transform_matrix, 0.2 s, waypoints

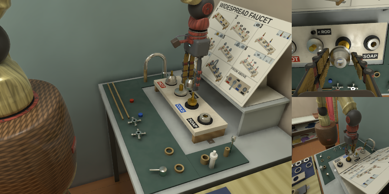R 646 153 160, -1 0 -100, 24 -97 0, 53. Camera 398 -597 599, 8 83 -55, 100 -10 -1
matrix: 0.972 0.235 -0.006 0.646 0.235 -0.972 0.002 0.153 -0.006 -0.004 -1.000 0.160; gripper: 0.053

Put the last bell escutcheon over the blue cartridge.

matrix: 0.972 0.236 -0.001 0.655 0.236 -0.972 -0.002 0.145 -0.001 0.002 -1.000 0.150; gripper: 0.047
